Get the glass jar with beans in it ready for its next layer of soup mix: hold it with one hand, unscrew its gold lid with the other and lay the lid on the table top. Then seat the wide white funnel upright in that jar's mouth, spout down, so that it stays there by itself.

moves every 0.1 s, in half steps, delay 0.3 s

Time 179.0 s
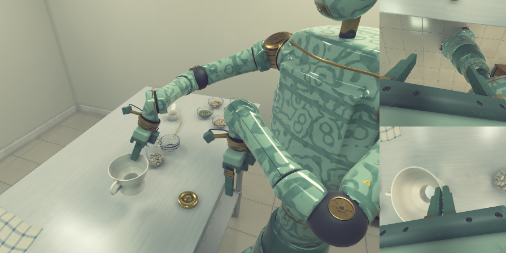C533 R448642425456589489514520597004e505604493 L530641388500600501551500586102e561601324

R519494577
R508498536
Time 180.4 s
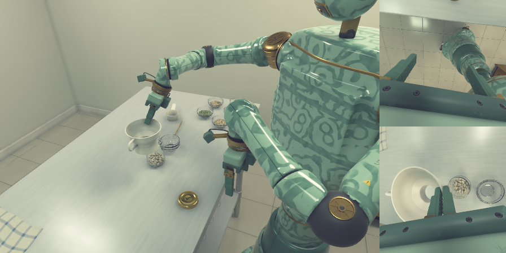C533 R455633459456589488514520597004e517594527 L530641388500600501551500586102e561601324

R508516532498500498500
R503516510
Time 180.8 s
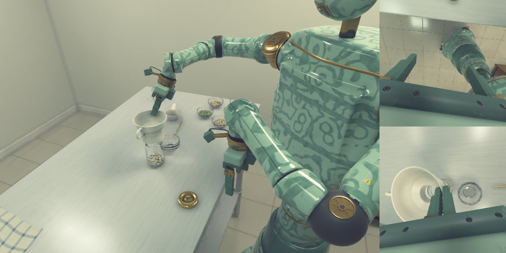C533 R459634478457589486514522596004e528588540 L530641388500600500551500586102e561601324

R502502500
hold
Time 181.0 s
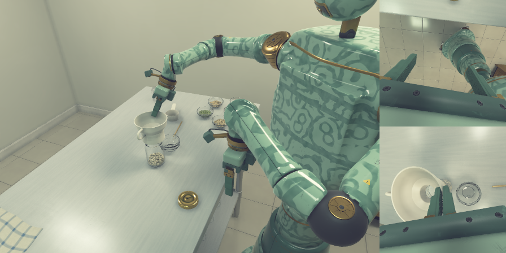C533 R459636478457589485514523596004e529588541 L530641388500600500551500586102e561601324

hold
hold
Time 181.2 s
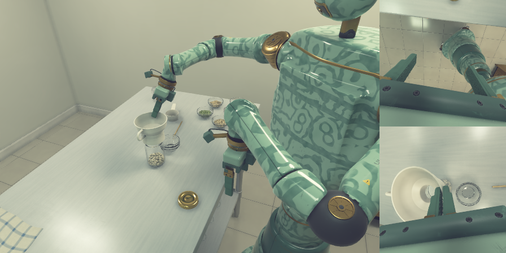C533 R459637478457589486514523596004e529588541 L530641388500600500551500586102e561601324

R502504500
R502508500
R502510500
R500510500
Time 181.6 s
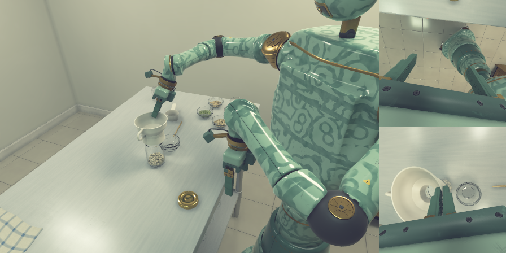C533 R459637478457589486515523596004e529588541 L530641388500600500551500586102e561601324

R500510500
R500510500
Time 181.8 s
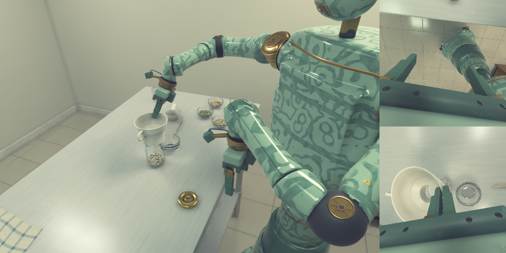C533 R459638478457589486515523596004e529588541 L530641388500600500551500586102e561601324

R502510500
R502510500
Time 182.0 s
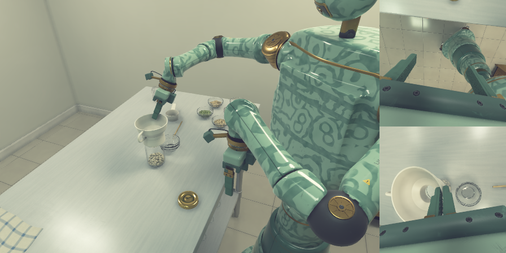C533 R459639478457589486514522596004e529589541 L530641388500600500551500586102e561601324

R502510500
R500512500
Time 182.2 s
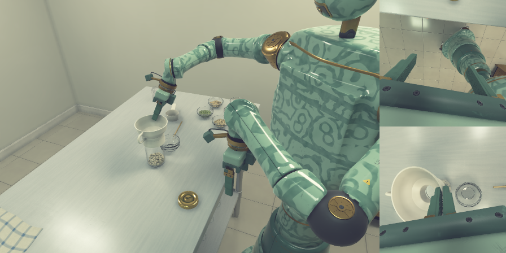C533 R459640478457589486514523596004e529589541 L530641388500600500551500586102e561601324

R500512500
R502510500
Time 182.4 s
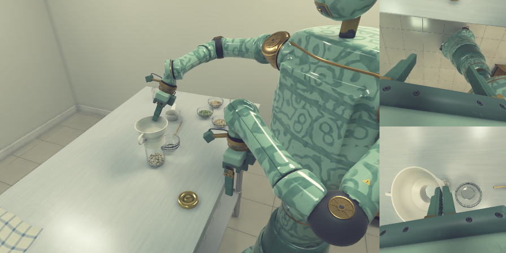C533 R459641478457589486514522596004e529589541 L530641388500600500551500586102e561601324

R502508500
R502498500
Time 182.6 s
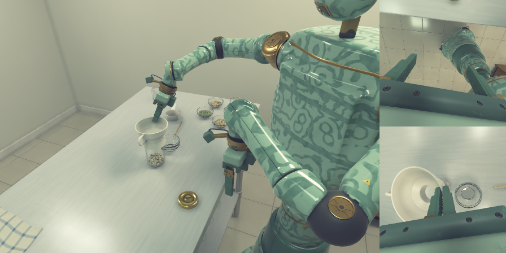C533 R459643479457589486515522596004e529590541 L530641388500600500551500586102e561601324

hold
hold
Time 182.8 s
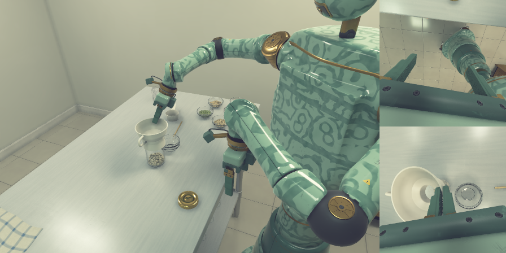C533 R459644479457589485514523596004e530590541 L530641388500600500551500586102e561601324

hold
hold
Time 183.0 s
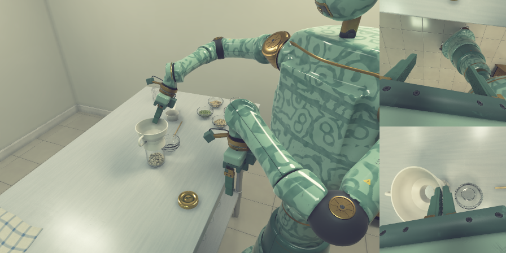C533 R459644479457589485514523596004e530590541 L530641388500600500551500586102e561601324

hold
R500498500500500500532
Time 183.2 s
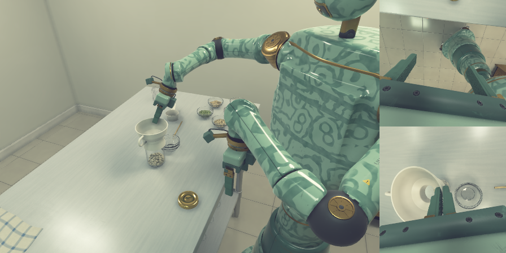C533 R459644479457589486514522596004e529590541 L530641388500600500551500586102e561601324

hold
hold
hold
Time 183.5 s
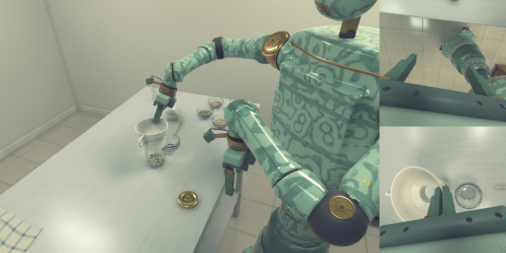C533 R459644479457589486514522596004e529590541 L530641388500600500551500586102e561601324

R504492500
R512480503
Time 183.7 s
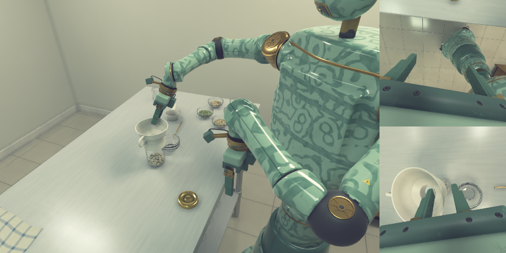C533 R459644479457589486514522596036e529590541 L530641388500600500551500586102e561601324

R520462507
R529444512
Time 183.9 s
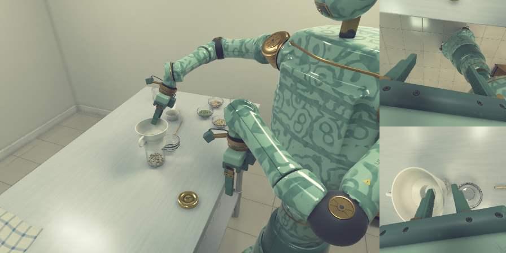C533 R459644479457589486514522596036e529590541 L530641388500600500551500586102e561601324

R537434522
R548428535
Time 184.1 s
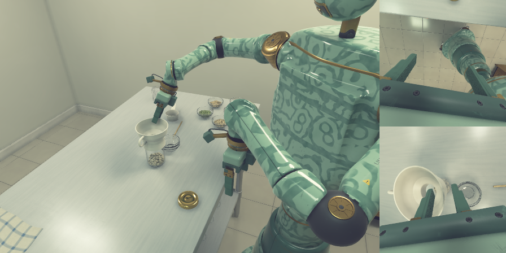C533 R460641479457589486514522596036e530589542 L530641388500600500551500586102e561601324

R555430545
R553440545
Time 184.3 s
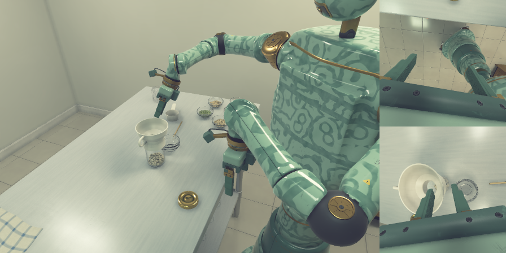C533 R464635480457589486514523596036e532586544 L530641388500600500551500586102e561601324

R538458534
R519478517
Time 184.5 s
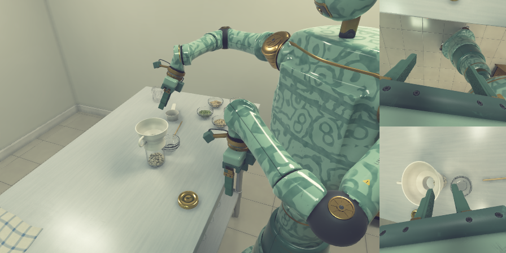C533 R467629483457589485515523596036e536581547 L530641388500600501551500586102e561601324

hold
hold
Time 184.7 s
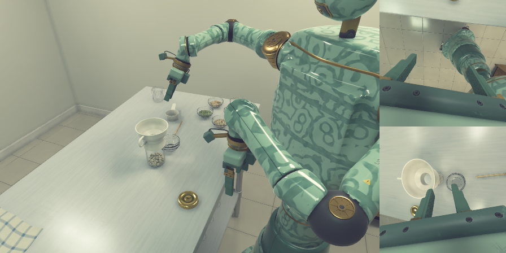C533 R474622489457589486515523596036e543574551 L530641388500600500551500586102e561601324

hold
hold
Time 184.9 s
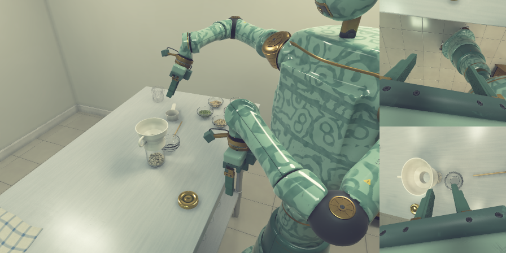C533 R475620490457589485515523596036e546571552 L530641388500600500551500586102e561601324

hold
hold
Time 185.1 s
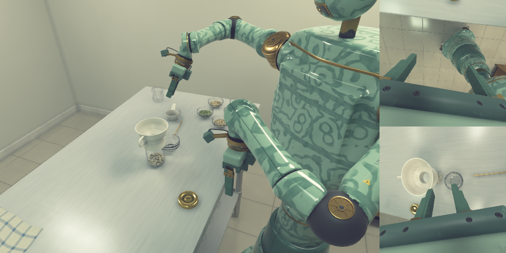C533 R475620490457589485515523596036e546571552 L530641388500600500551500586102e561601324

hold
hold
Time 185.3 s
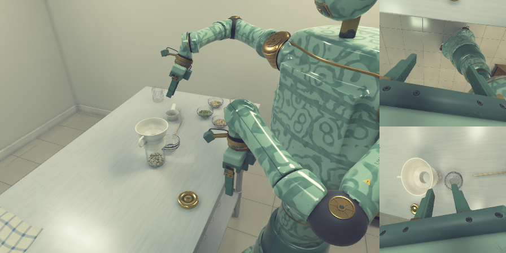C533 R475620490457589485515523596036e546571552 L530641388500600500551500586102e561601324

hold
hold
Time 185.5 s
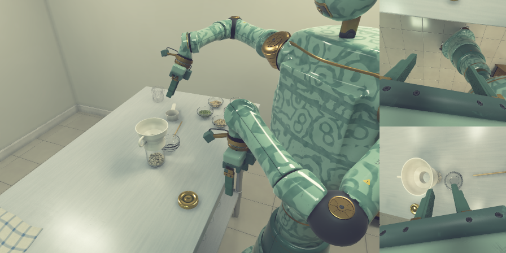C533 R475620490457589485515523596036e546571552 L530641388500600500551500586102e561601324

hold
hold
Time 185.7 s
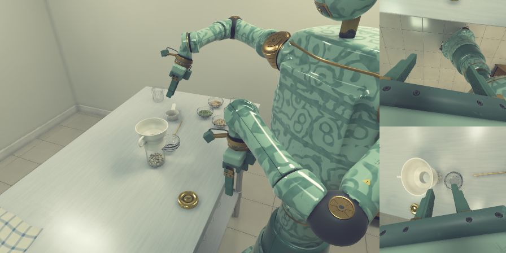C533 R475620490457589485515523596036e546571552 L530641388500600500551500586102e561601324

done
